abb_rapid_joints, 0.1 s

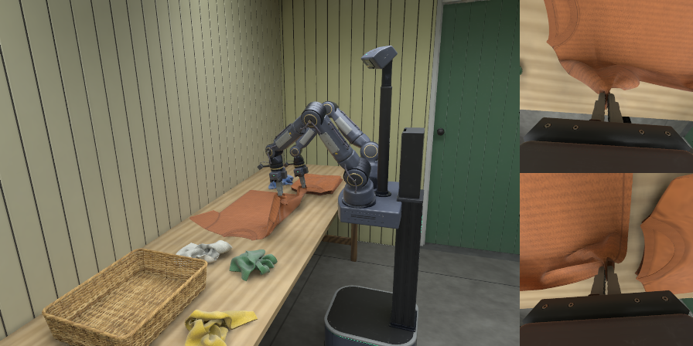R joints -7 47 -14 95 -13 50 7, 458 -221 888, -20 0 -98, 1 -100 0, 4. L joints 0 30 5 101 -25 59 21, 442 206 987, -11 -1 -99, 1 -100 1, 5. Torso joints 571. Base. Camera -230 1870 1612, 41 -87 -28, -91 -41 -5
T_ROB_R: MoveAbsJ [-6.9,46.8,-14.2,94.8,-13.0,50.3,7.0], vmax, fine, tool0;
T_ROB_R: g_MoveTo 3.9;
T_ROB_L: MoveAbsJ [0.1,30.4,4.7,101.4,-25.3,58.8,20.9], vmax, fine, tool0;
T_ROB_L: g_MoveTo 5.4;
Set_torso [570.9];
Set_base [0.0,0.0,0.0];

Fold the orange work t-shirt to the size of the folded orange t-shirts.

T_ROB_R: MoveAbsJ [-6.3,49.4,-13.6,89.1,-12.4,55.3,6.1], vmax, fine, tool0;
T_ROB_R: g_MoveTo 0.8;
T_ROB_L: MoveAbsJ [0.1,34.7,4.7,93.6,-25.2,61.6,19.1], vmax, fine, tool0;
T_ROB_L: g_MoveTo 7.1;
Set_base [-0.1,-0.2,0.0];
